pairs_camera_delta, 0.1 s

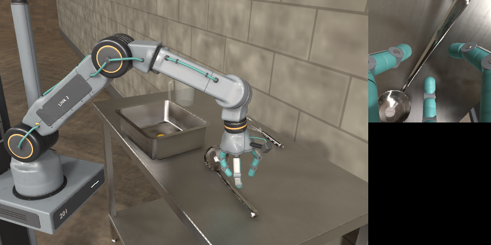R 157 151 960, 14 90 41, -94 25 -23, 55, tips 0 -35 147, 31 18 147, -31 18 147. Camera 604, 2 -92 -40

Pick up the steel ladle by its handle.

position x=-2 y=+33 z=+15 grip=-10 thumb thumb_x=+0 thumb_y=+5 thumb_z=+0 index index_x=-5 index_y=-2 index_z=+0 middle middle_x=+5 middle_y=-2 middle_z=+0
